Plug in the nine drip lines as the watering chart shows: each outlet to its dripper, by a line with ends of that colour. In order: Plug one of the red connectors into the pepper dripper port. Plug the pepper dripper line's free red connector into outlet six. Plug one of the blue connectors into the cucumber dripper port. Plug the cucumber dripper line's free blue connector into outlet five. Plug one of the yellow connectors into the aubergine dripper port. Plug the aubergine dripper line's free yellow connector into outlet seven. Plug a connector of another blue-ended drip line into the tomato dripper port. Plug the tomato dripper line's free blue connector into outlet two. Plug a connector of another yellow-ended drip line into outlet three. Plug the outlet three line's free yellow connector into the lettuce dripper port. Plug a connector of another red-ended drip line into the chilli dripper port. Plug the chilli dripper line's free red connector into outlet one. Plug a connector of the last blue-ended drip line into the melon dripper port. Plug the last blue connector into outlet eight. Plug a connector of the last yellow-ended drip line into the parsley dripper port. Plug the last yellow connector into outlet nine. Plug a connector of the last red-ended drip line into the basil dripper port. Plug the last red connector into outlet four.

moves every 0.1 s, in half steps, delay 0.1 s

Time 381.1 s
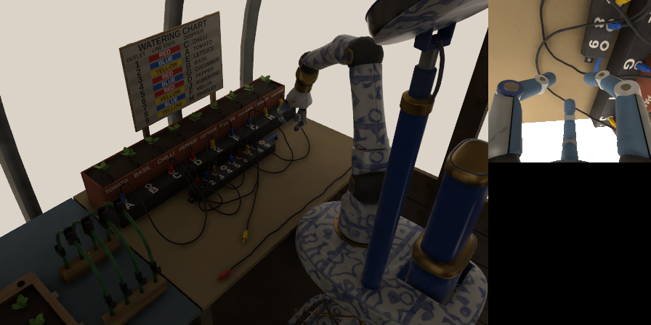C538 R540723590483598506459487590045t500470647i526515647m474515647e576624519

R456516390470518497500
R455518389470516499500
R452518390470516499500
R451518392470514499500
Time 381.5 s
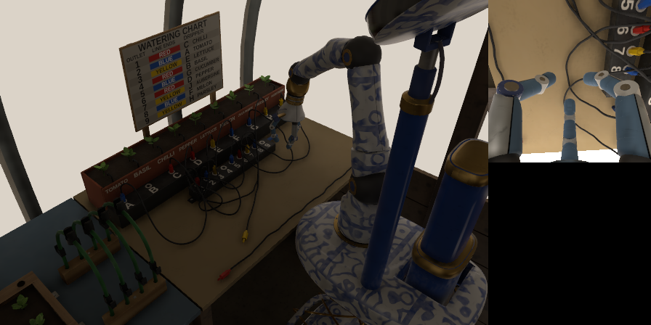C538 R532727565484598487472508596044t500470647i526515647m474515647e573621513

R452518390472514500500
R452518390473514499500
R452518390472514496500
R452518390472514493500
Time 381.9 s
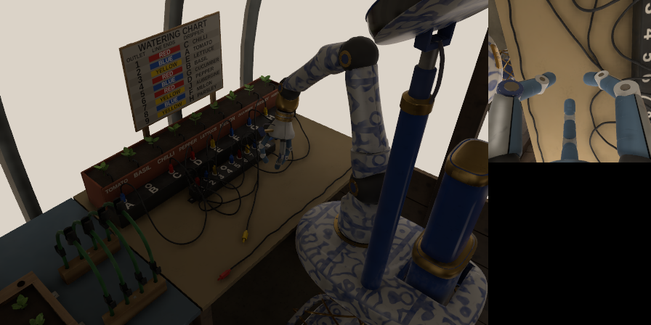C538 R522731541483594470483527595044t500470647i526515647m474515647e570620509

R452520390472516493500e482506508
R452520390473516491500
R455520394474516490500
R454526398476516489500
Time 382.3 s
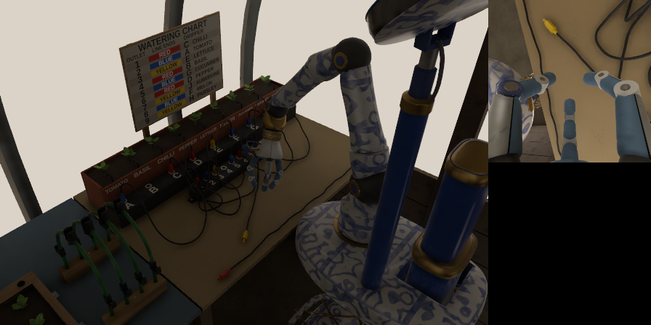C538 R511735516484587454497546589044t500470647i526515647m474515647e565621510

R458532407479516488500
R465536420483514490500
R472538436486512492500
R479534451492508493500
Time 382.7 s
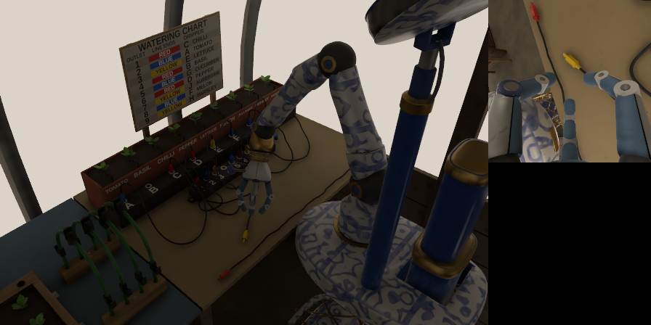C538 R503741496486581443511559580044t500470647i526515647m474515647e556625513

R486526467496504495500
R492516482497504498500
R497506494498502499500
hold
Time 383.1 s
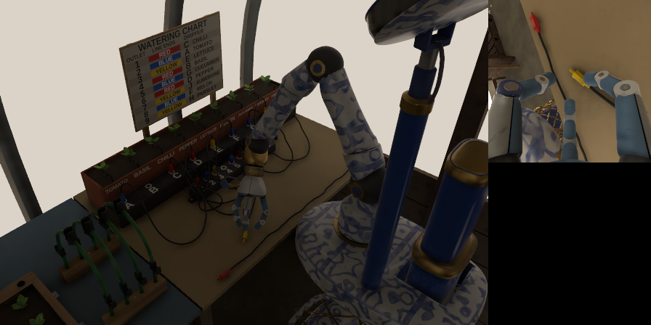C538 R499747488486579440517562577044t500470647i526515647m474515647e551629516

hold
hold
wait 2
R499504502
hold
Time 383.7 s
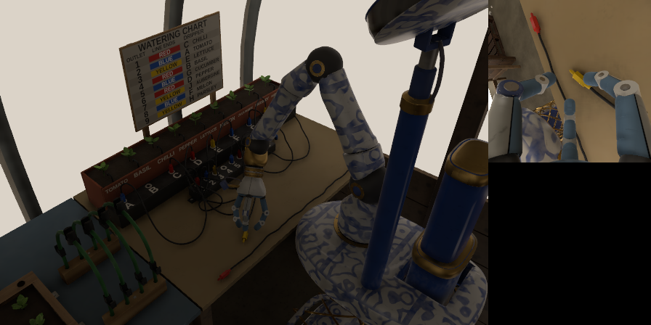C538 R499747488487579440517562577044t500470647i526515647m474515647e551629516

hold
hold
R497508498t500505500i496498500m504497500
R494518494500498500500t500506500i495497500m505497500
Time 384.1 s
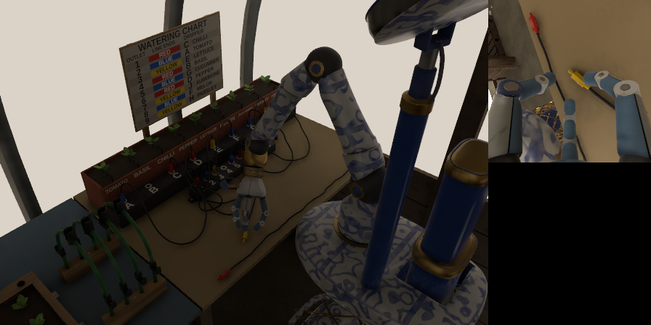C538 R499748488487579440517562577044t500470647i526515647m474515647e550630517

R494526494t500506500m505497500
R496528495500498500500t500506500i495497500m506497500
R498522496t500506500i495497500m505497500
R498516499t500506500i495497500m506497500
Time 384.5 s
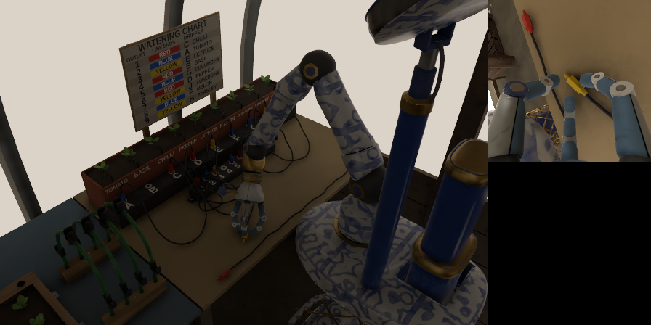C538 R498753487488579439516562577032t500477647i521512647m479512647e547633520

R500508500t500506500i495497500m506497500
Rt500506500i495499500m505499500
Rt500506500i495499500m505499500
Rt500506500i498501500m503500500
